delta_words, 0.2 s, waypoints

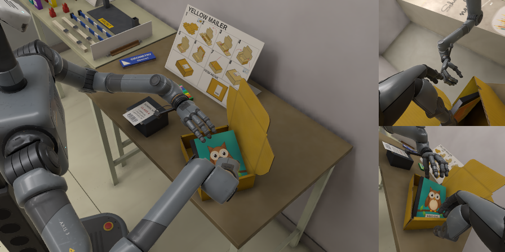R 99 892 631, 6 98 17, 27 -18 95, 31, tips 17 23 124, 26 70 124, 6 71 124, -15 71 121. L 43 879 798, 59 58 -56, -11 75 66, 96, tips 17 12 122, 28 -100 125, 6 -100 125, -17 -101 121. Base. Camera 1833, 0 72 69, 100 0 0

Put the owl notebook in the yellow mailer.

R right 0 open 1t500500500i500501500m500500500r500500500 L right 3 down 11 near 1 tipaway 5 cw 2 tipleft 8 close 2t501498501i501499500m500499500r500499500 B500500500
